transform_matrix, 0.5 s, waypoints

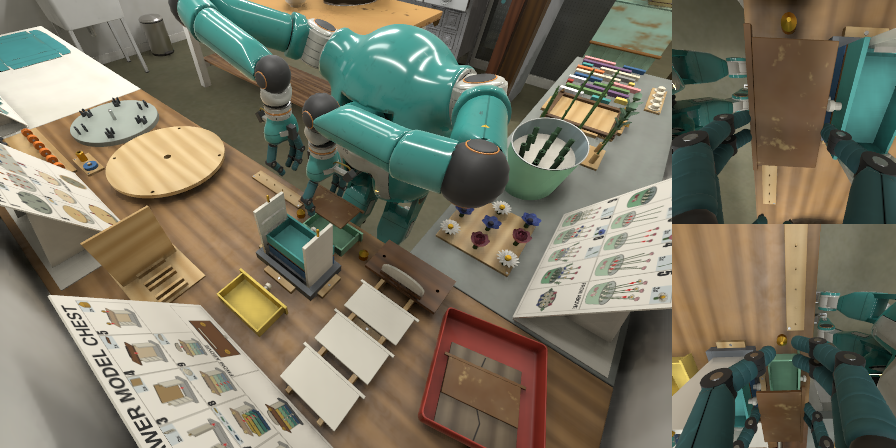R 324 -93 151, 0 1 -100, -100 -3 0, 17, tips 0 -18 146, 12 16 147, -12 17 146. L 328 45 125, -2 0 -100, 100 1 -2, 74, tips 0 48 145, 12 -43 146, -12 -43 146. Base. Camera 728 418 668, -50 -42 -76, -66 75 1
right matrix: 0.032 -0.999 -0.001 0.324 -0.999 -0.032 0.015 -0.093 -0.015 0.001 -1.000 0.151; gripper: 0.017; thumb: 0.000 -0.018 0.146; index: 0.012 0.016 0.147; middle: -0.012 0.017 0.146
left matrix: -0.009 1.000 -0.024 0.328 1.000 0.009 -0.002 0.045 -0.002 -0.024 -1.000 0.125; gripper: 0.074; thumb: 0.000 0.048 0.145; index: 0.012 -0.043 0.146; middle: -0.012 -0.043 0.146
base: 0.000 0.000 0.000

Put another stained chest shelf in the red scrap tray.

right matrix: 0.032 -0.999 -0.001 0.358 -0.999 -0.032 0.015 0.040 -0.015 0.001 -1.000 0.135
left matrix: -0.009 1.000 -0.024 0.329 1.000 0.009 0.004 0.198 0.005 -0.024 -1.000 0.121; gripper: 0.059; thumb: 0.000 0.036 0.144; index: 0.012 -0.033 0.146; middle: -0.012 -0.033 0.146
